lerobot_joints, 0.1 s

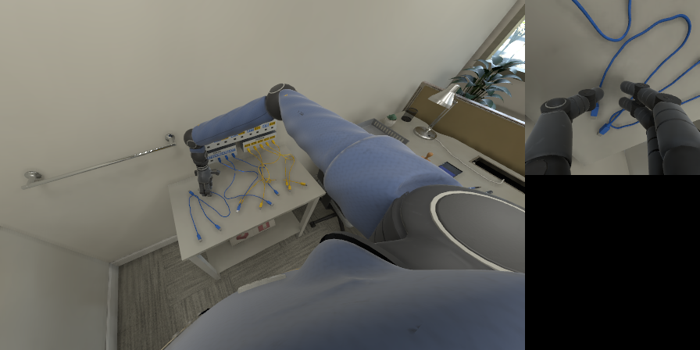R joints 80 17 -112 76 -62 3 -2, 789 -18 52, -10 9 -99, -88 46 13, 26, tips 0 -26 177, 15 22 178, -15 22 178. Torso joints 891. Base. Head -27 51. Camera 127 -39 921, 56 -28 -78, -45 -89 0
{"j1.pos": 79.7, "j2.pos": 16.8, "j3.pos": -112.1, "j4.pos": 76.5, "j5.pos": -61.8, "j6.pos": 3.1, "j7.pos": -1.5, "grip.pos": 17, "thumb_x.pos": 0.0, "thumb_y.pos": -26.0, "thumb_z.pos": 177.0, "index_x.pos": 15.2, "index_y.pos": 22.2, "index_z.pos": 178.0, "middle_x.pos": -15.2, "middle_y.pos": 22.3, "middle_z.pos": 178.2, "t1.pos": 891.4, "forward.pos": 0.0, "left.pos": 0.0, "turn_left.pos": 0.0, "pan.pos": -26.9, "tilt.pos": 51.0}

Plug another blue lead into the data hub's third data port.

{"j1.pos": 81.5, "j2.pos": 12.9, "j3.pos": -114.7, "j4.pos": 74.5, "j5.pos": -61.8, "j6.pos": 0.9, "j7.pos": -8.0, "grip.pos": 16, "thumb_x.pos": 0.0, "thumb_y.pos": -23.9, "thumb_z.pos": 176.6, "index_x.pos": 15.2, "index_y.pos": 22.3, "index_z.pos": 178.0, "middle_x.pos": -15.2, "middle_y.pos": 22.4, "middle_z.pos": 178.1, "t1.pos": 891.5, "forward.pos": 0.0, "left.pos": 0.0, "turn_left.pos": 0.0, "pan.pos": -26.9, "tilt.pos": 51.0}
